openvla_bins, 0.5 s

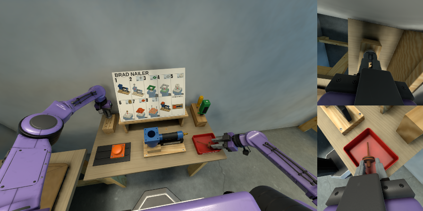R 353 243 673, -57 37 73, 39 -67 64, 32. L -370 66 779, -2 69 73, 99 -8 10, 13. Base. Camera 1470, 0 -69 -72

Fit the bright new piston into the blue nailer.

131 65 89 125 134 101 86 129 98 95 128 128 128 0 128 128 128
